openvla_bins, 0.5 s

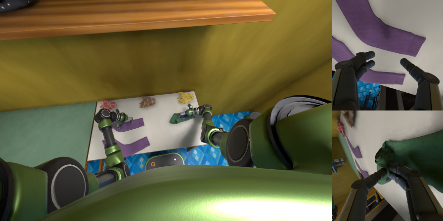R 118 60 979, -75 37 55, 66 28 70, 0, tips 0 -9 145, 12 7 146, -12 6 147. L -315 109 879, 0 46 89, 89 -40 20, 56, tips 0 37 145, 12 -36 146, -12 -36 146. Base. Head -11 63. Camera 945, 0 -45 -89

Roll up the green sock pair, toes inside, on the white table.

133 125 131 130 125 116 0 128 128 128 128 128 128 128 128 128 128 128 128 128 128 128 114 128 128 128 128 128 128 128 128 128 128 128 128 128 128
